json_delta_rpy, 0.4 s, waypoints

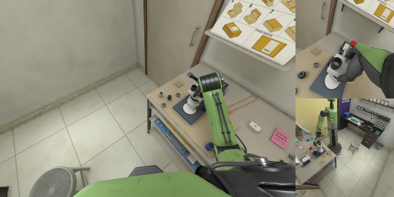R 505 -340 215, 14 8 -99, 56 -83 2, 64, tips 15 7 125, 20 86 125, 4 86 125, -13 86 121. Base. Camera 118 -7 743, 57 -6 -82, -11 -99 0

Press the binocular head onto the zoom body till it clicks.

{"arm": {"position": {"x": 2.5, "y": -0.1, "z": -1.0}, "rotation": {"roll": 0.0, "pitch": 0.1, "yaw": 0.1}, "grip": 0.51, "thumb": {"thumb_x": 3.2, "thumb_y": 41.8, "thumb_z": -9.9}, "index": {"index_x": -0.2, "index_y": -26.1, "index_z": -3.9}, "middle": {"middle_x": 0.1, "middle_y": -12.9, "middle_z": -1.7}, "ring": {"ring_x": 1.0, "ring_y": -6.4, "ring_z": -0.6}}}
